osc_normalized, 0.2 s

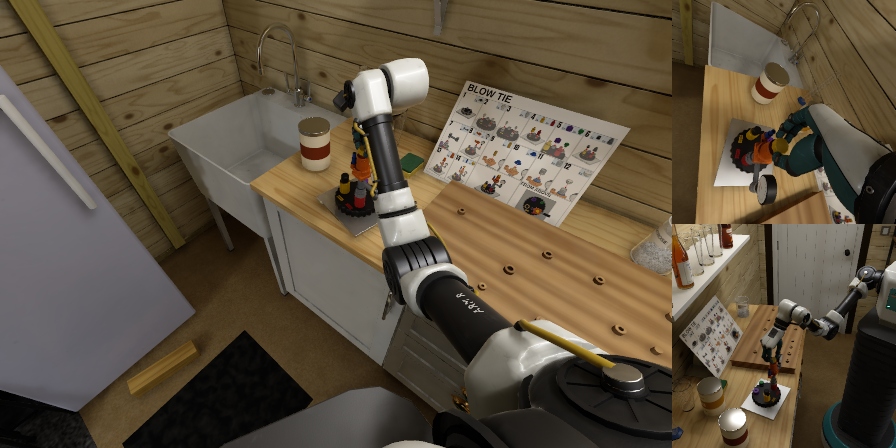R 611 -313 1139, 2 1 -100, 100 -10 2, 21, tips 15 29 124, 24 64 125, 6 65 125, -10 43 56, -22 42 51. Base. Head -21 48. Camera 66 -32 1548, 62 -24 -75, -36 -93 0

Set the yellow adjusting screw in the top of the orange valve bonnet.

[0.000, 0.000, 0.000, -0.004, 0.008, 0.007, 0.87, 0.000, 0.000, 0.000, 0.000, 0.000, 0.000, 0.000, 0.000, 0.000, 0.000, 0.000, 0.000, 0.000, 0.000, 0.000, 0.000, 0.000, 0.000, 0.000, 0.000]
